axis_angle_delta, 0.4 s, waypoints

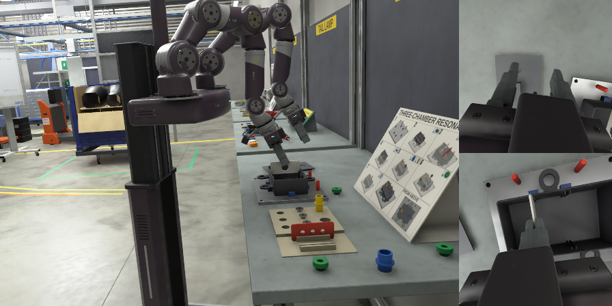R 343 31 95, 41 8 -91, 22 -98 1, 2. L 408 265 133, 41 8 -91, 20 -98 0, 50. Base. Camera 443 -1249 410, -22 95 -21, 98 21 -7

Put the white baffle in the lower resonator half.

right position: 0.0 0.0 -2.6; rotation: -0.06 -0.99 -0.15 0.2; gripper: 0.0
left position: 0.0 0.0 0.0
base: 0.0 0.0 0.0
